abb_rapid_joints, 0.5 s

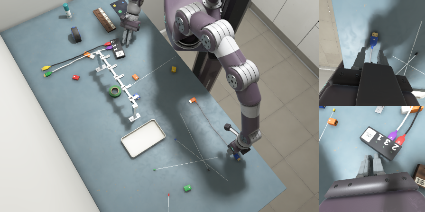R joints -14 35 81 69 130 43 -5, 338 1 24, 24 60 -76, 92 -39 -1, 14. L joints 120 67 21 61 0 31 1, -178 601 30, 0 0 -100, 85 53 0, 38. Torso joints 865. Base. Camera 239 924 1292, -5 -39 -92, -100 2 5
T_ROB_R: MoveAbsJ [-13.6,35.1,80.9,68.8,130.0,43.2,-5.0], vmax, fine, tool0;
T_ROB_R: g_MoveTo 14.5;
T_ROB_L: MoveAbsJ [120.2,67.2,21.2,60.9,0.5,30.7,1.3], vmax, fine, tool0;
T_ROB_L: g_MoveTo 37.6;
Set_torso [864.8];
Set_base [0.0,0.0,0.0];

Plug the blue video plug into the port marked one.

T_ROB_L: MoveAbsJ [120.1,69.2,20.9,59.4,0.4,30.6,1.3], vmax, fine, tool0;
Set_base [-0.2,0.1,0.0];
